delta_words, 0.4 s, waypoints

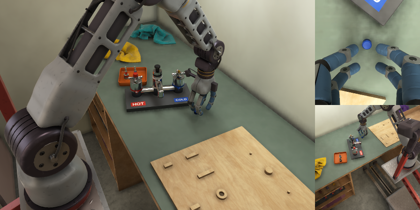R 166 651 776, -1 100 -1, 71 1 71, 28, tips 19 -22 146, 18 22 147, -18 22 146, -18 -22 146. Base. Camera 690, 0 64 77, 100 1 0

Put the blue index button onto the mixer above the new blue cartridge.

R left 1 down 18 near 1 open 1t500500501i500501500m500500500r500500500 B500500500
